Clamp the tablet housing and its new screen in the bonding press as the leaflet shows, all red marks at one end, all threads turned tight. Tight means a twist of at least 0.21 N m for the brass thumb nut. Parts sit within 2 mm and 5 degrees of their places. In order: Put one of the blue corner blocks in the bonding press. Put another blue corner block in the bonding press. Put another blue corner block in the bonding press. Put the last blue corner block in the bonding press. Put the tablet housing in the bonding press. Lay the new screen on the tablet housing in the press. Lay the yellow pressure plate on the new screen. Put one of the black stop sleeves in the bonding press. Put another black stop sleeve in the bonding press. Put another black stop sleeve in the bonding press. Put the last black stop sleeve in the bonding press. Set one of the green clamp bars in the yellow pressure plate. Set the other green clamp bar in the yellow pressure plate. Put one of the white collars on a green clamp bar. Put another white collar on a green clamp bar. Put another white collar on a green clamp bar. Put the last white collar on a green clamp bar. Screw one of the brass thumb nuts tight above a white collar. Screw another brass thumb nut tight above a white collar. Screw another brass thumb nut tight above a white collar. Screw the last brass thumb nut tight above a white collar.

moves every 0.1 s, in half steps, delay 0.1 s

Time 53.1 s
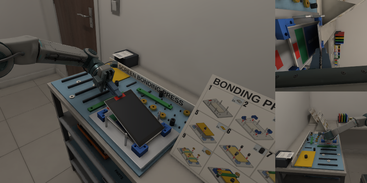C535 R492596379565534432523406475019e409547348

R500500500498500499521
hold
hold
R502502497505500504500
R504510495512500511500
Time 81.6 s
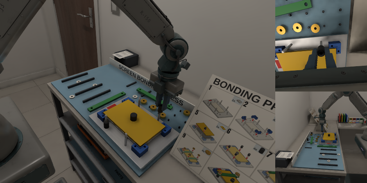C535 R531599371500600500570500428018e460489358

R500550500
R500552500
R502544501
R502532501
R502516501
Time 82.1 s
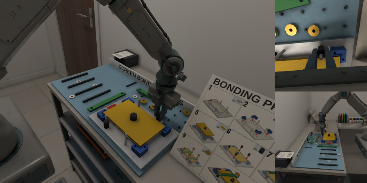C535 R531612371500600500570500428018e465494361

hold
hold
R502502501500500500510
hold
hold
hold
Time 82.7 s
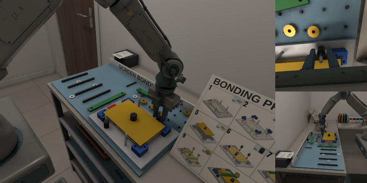C535 R531613371500600500570500428028e466495361

R498486499
R500464500
R502446511
R504438531
R510454560
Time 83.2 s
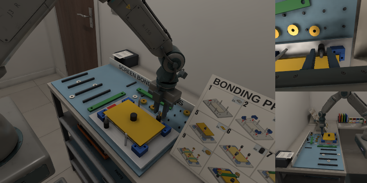C535 R532606372500600500570500428028e464492360

R514484588
R516510608
R517520616e510558560
R519520614
R519522614501502498500
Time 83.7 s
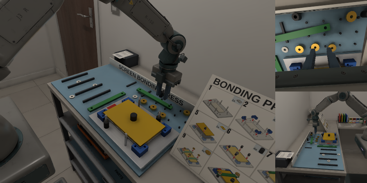C535 R535602396500600500570500428028e463500370

R516522598
R510520570
R504514541
R502506517
R500502503500500500500
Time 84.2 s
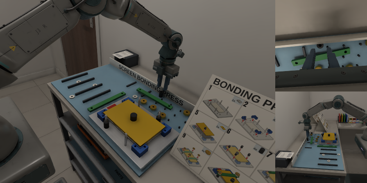C535 R539608418500600500569500428028e467515380

hold
hold
R501516498500500500503
R500532497
R500540497500502500500
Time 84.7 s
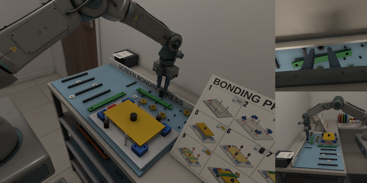C535 R539610418500600500569500428031e467516381

R500534500
R500520500
hold
hold
hold
R500500500500500500469
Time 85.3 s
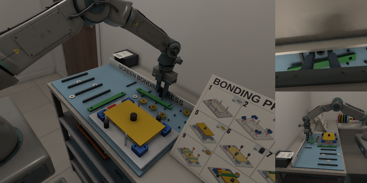C535 R539616418500600500568500427031e468519381

hold
hold
hold
R500496500
R500480500
